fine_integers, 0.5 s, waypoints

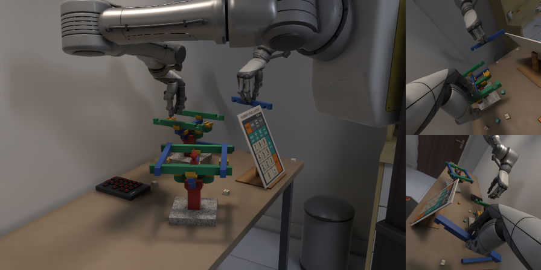R 649 -116 1002, -1 0 -100, -12 99 0, 9, tips 16 37 134, 25 62 136, 7 62 135, -11 47 60. L 636 198 998, 2 1 -100, -57 82 -1, 25, tips 15 -30 134, 25 -71 135, 7 -71 135, -11 -44 71. Base. Camera -464 739 1288, 83 -48 -29, -51 -86 0
64857,-11587,100172,1841,-31277,0,914,1627,3687,13442,2537,6192,13553,702,6250,13521,-1067,4682,6028,63607,19831,99843,-9369,29705,34,2501,1512,-2983,13445,2521,-7088,13527,688,-7121,13500,-1106,-4351,7071,0,0,0

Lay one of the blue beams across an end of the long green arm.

68407,-6728,100766,-4136,-31126,-66,0,1627,5191,12943,2365,5279,13213,608,5721,13235,-1065,4616,6061,59540,30323,100419,-13053,28524,-6,2554,1496,-2948,13446,2522,-7079,13529,691,-7130,13491,-1107,-4384,7050,3,11,-2
